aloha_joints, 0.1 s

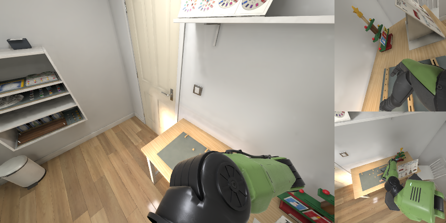R joints -60 40 104 -90 -104, -69 -525 166, 0 -92 -39, -87 19 -46, 52, tips 15 1 124, 15 92 125, 6 44 74, -10 41 66. Torso joints 899. Base. Head -60 39. Camera 92 -75 886, 39 -68 -63, -87 -50 0
[-1.043, 0.695, 1.823, -1.575, -1.814, 0.54, 0.015, 0.001, 0.124, 0.015, 0.092, 0.125, 0.006, 0.044, 0.074, -0.010, 0.041, 0.066, 0.899, 0.000, 0.000, 0.000, -1.053, 0.677]

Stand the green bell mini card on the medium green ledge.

[-0.950, 0.616, 1.681, -1.593, -2.004, 0.54, 0.015, 0.002, 0.124, 0.016, 0.091, 0.125, 0.006, 0.044, 0.074, -0.010, 0.041, 0.066, 0.899, 0.000, 0.000, 0.000, -1.051, 0.677]
